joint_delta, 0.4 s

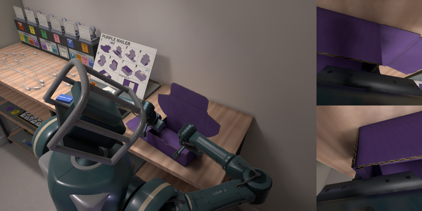R joints 91 37 -95 115 -116 84 -98, 478 -118 882, 42 -5 -91, 3 100 -4, 17. L joints 83 36 -87 114 -119 85 -104, 483 106 880, 42 -1 -91, 3 100 0, 2. Torso joints 317. Base. Camera -213 -426 1726, 62 48 -61, 62 -78 2

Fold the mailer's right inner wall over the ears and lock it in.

R481487483487475490509499 L500502501497503497494498 T499
